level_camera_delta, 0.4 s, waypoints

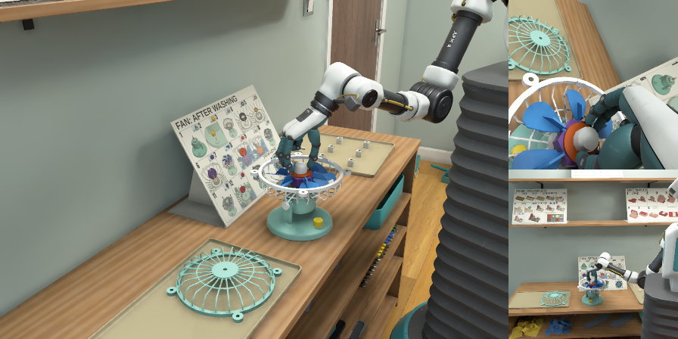R 101 458 1048, -1 100 1, -96 0 -27, 36, tips 15 21 124, 24 72 125, 6 72 125, -10 40 66, -21 39 59. Base. Camera 627, -1 41 91, 100 2 0

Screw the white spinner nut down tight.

R501500499500398500499t500500500m500500500r500500500l499500500 B500500500
